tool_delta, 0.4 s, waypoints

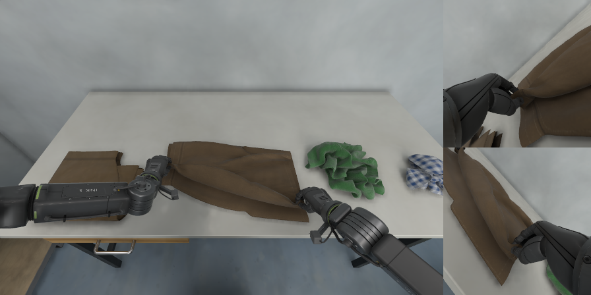R 242 572 269, -5 98 21, -23 -21 95, 0, tips 15 42 101, 18 51 106, 4 47 105, -10 43 102, -23 45 92. L -188 573 404, 1 89 46, -2 46 -89, 0, tips 18 -44 100, 19 -56 107, 3 -45 104, -10 -43 102, -23 -44 91. Base. Head 0 49. Camera 1410, 0 75 66, 100 0 0

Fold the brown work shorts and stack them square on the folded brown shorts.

R501494509500500498500t504529479i498477489m500489494r500500500l500500500 L500504503501500500500t501474480i497530487m501508496r500500500l500500500 B500500500
